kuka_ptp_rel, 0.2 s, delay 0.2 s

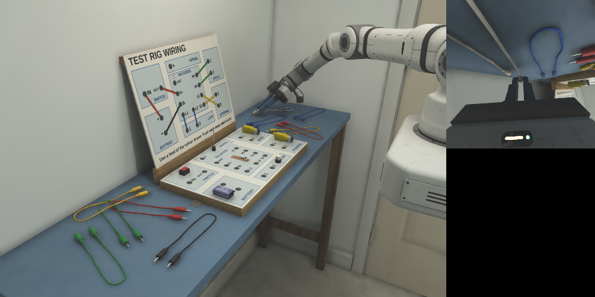R joints 43 88 33 55 74 62, 707 -370 857, 51 61 -61, -77 64 0, 10. Torso joints 613. Base. Camera 91 908 1346, 48 -77 -43, -85 -53 0

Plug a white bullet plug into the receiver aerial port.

PTP_REL {A1 -0.01, A2 -0.28, A3 0.28, A4 0.00, A5 -0.01, A6 0.00}
GRIP(0.1)
